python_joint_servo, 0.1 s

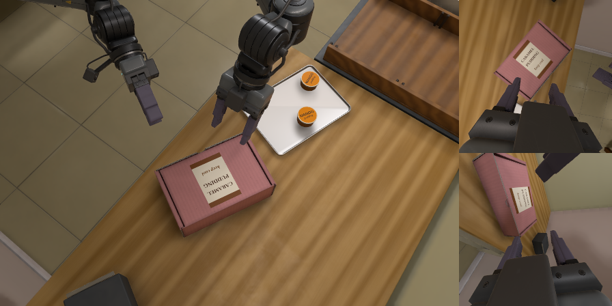R joints -18 17 -69 96 71 -9 -77, 278 -77 981, 91 -5 -42, 42 -2 91, 60. L joints -6 -4 -4 101 -66 -71 7, 386 51 991, 19 -38 -91, -89 -45 0, 60. Torso joints 757. Base. Camera 708 -153 1721, -34 22 -91, 49 87 2
right.servo_j([-0.322, 0.303, -1.210, 1.670, 1.235, -0.156, -1.342])
right.gripper.move(0.060)
left.servo_j([-0.104, -0.062, -0.075, 1.755, -1.154, -1.232, 0.125])
left.gripper.move(0.060)
torso.move(0.757)
base.move(0.000, 0.000, 0.000)

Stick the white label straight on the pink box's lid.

finish()
